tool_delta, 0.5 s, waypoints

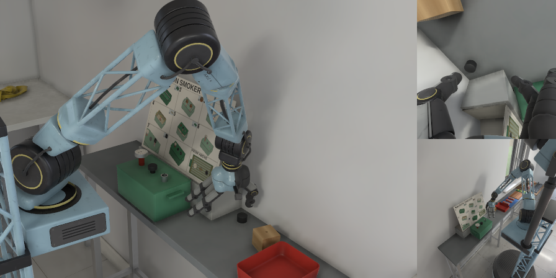R 86 852 1362, 0 95 30, -99 5 -15, 109, tips 0 -67 176, 30 124 157, 0 65 178, -30 123 159. Camera 929, 1 42 91, 100 -3 0

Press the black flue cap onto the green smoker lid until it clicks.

R500487525495497494501t500500500i500500501m500500500r500502498
